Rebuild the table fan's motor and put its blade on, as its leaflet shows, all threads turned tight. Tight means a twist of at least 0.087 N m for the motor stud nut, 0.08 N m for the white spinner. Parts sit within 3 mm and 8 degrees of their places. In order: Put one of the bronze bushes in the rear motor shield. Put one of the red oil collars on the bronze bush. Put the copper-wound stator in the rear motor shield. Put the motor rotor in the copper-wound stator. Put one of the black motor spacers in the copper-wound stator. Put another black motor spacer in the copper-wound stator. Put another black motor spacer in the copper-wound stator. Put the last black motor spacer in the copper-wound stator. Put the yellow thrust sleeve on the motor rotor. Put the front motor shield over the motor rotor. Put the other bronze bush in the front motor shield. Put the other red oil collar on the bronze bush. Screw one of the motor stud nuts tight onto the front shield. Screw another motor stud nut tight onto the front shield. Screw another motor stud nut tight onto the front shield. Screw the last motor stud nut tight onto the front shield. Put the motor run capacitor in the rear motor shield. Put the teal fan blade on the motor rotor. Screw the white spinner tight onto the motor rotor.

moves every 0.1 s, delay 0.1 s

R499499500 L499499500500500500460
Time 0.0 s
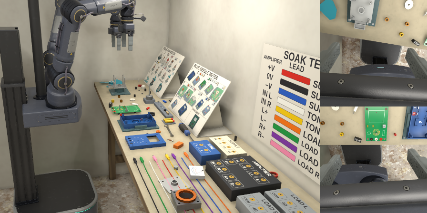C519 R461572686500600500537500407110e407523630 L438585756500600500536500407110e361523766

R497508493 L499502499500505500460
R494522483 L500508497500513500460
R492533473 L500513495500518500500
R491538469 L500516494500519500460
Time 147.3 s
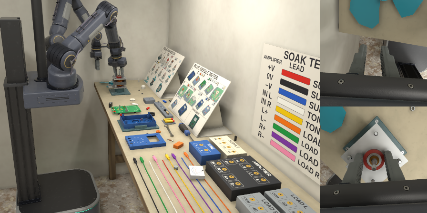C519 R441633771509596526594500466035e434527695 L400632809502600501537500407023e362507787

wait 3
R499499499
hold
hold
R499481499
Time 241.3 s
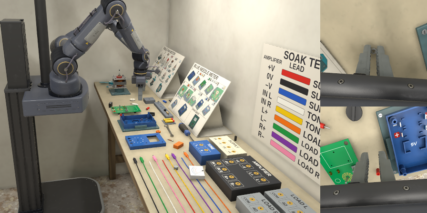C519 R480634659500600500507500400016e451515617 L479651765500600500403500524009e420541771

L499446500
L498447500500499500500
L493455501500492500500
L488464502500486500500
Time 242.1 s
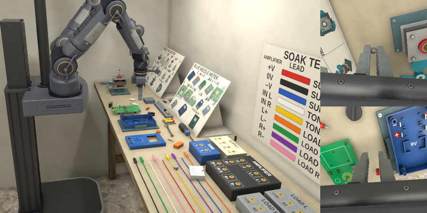C519 R480634659500600500507500400016e451515617 L471616766501600500400501500009e402519766

L466496508500481500500
L465496508500481500500
L466495508500482500500
L466496508500481500500
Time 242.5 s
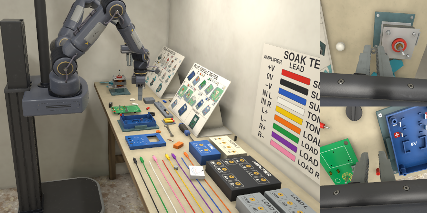C519 R480634659500600500507500400016e451515617 L457614770500600500404500471009e391512764

L465496507500481500500
L466497507500481500500
L469501507500481500500
L472508507500482501500
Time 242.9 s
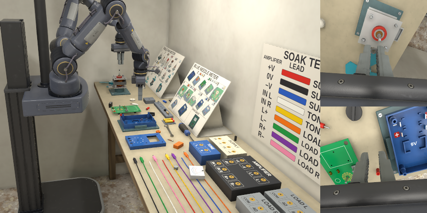C519 R480634659500600500507500400016e451515617 L442613773501600500416501445009e380506760

L480517504500486501500
L486524503500490500500
L492525501
L496522500500499500500e510509511
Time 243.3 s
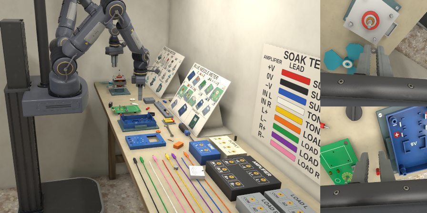C519 R480634659500600500507500400016e451515617 L433619775500600500430500428009e378506760

L499514499
hold
hold
L499499499
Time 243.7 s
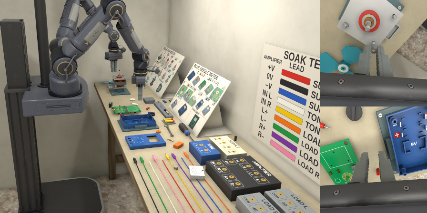C519 R480634659500600500507500400016e451515617 L432626775500600500431500428009e381509763

hold
hold
L500507500
L500515500
L499514500
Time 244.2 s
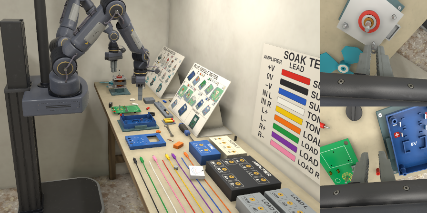C519 R480634659500600500507500400016e451515617 L432627775500600500431500428009e382509764

L499509499
L499506499
L499503499
L500501499
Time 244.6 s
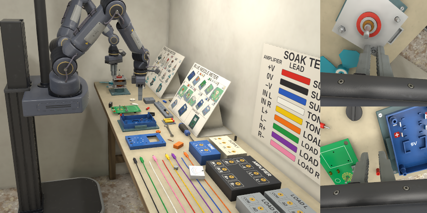C519 R480634659500600500507500400016e451515617 L432633775500600500431500428009e385512766

hold
hold
L500501499500522500500
L500500499500545500500
L500500499500554500500
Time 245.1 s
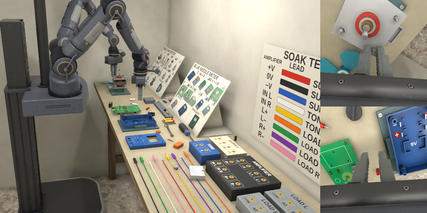C519 R480634659500600500507500400016e451516617 L432633775500600501422500437009e385512766

L500500499500556500500
L500500499499556500500
L500500499499556500500
L500500499500555500500
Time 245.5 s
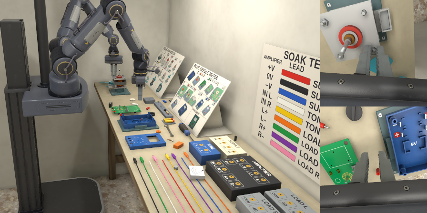C519 R480634659500600500507500400016e451516617 L432633775500600500401499513009e382514770

L499500499500555499500
L499500499500555500500
L499500499500552500510
L499499499500533500507
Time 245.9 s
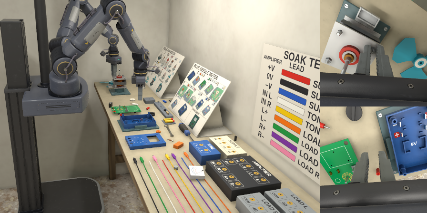C519 R480634659500600500507500400016e451515617 L432633775500600501442499582009e379516773

hold
hold
L499499499500500500500
hold
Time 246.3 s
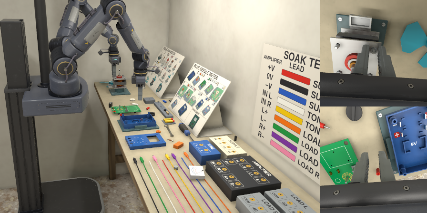C519 R480634659500600500507500400016e451515617 L432633775500600501468499595016e378517775

hold
hold
L500500500500477500500
L500500499500453500500
L500499499500444500500
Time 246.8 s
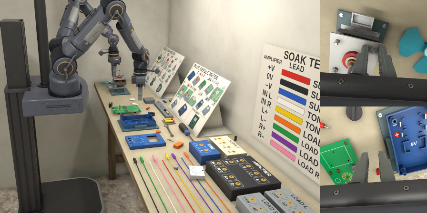C519 R480634659500600500507500400016e451515617 L432633775500600500448500585016e379517774

L499499499500444499500
L499499500500445499500
L499499499500444500500e506496494
L499499499500444500500
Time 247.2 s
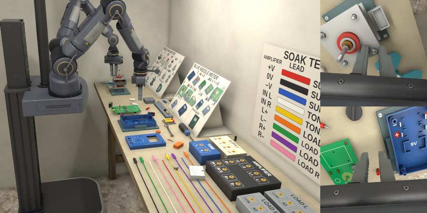C519 R480634659500600500507500400016e451515617 L432633775501600500402501518016e381514770

L499499499500444500500
L499499499500445500500
L500499500500445500500
L499499500500444500500
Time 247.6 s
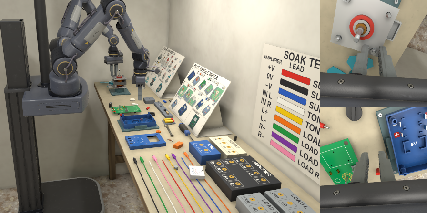C519 R480634659500600500507500400016e451515617 L432633775500600500421500438016e384512767

L499499499500445500500
L499499499500446500500
L499499499500445500500
L499500499500444500500
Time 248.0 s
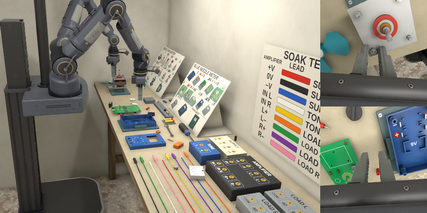C519 R480634659500600500507500400016e451515617 L432633775500600500492500400016e388510763

L499500499500444500500
L499499499500445500500
L500499499500445500500
L500499500500445500500
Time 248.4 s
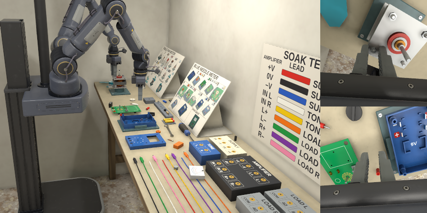C519 R480634659500600500507500400016e451515617 L432633775500600500576500435016e393509758

L499499500500444500500
L499499499500444500500
L499500499500446500500e509499490
L499500499500446500500
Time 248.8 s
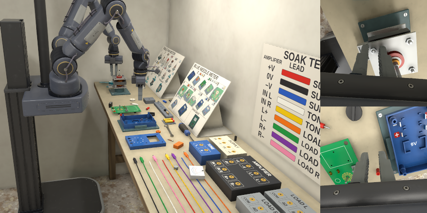C519 R480634659500600500507500400016e451515617 L432633775500600500600500503016e396508754

L499499499500444500500
L500499499501444500500
L500499500501445500500
L499500500500444500500
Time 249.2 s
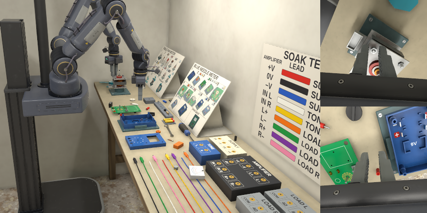C519 R480634659500600500507500400016e451515617 L432633775500600500565500576016e401507748

L499499500500444499500
L499499499500445500500
L499499499500448500500
L499500500500467500500
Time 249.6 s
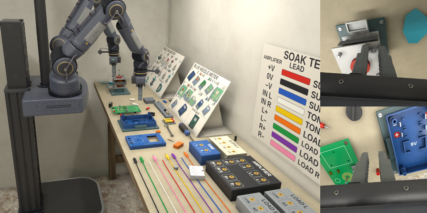C519 R480634659500600500507500400016e451515617 L432633775500600500486500599016e407508741

hold
hold
L499499499501501500484
hold
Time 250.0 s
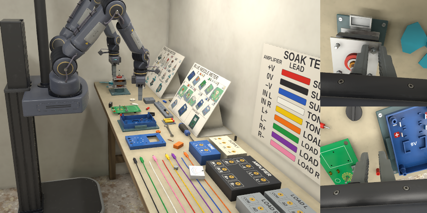C519 R480634659500600500507500400016e451515617 L432633775500600500468500595016e410509739

L499499499500500500500
hold
hold
hold
L499500499500523500500e492498511
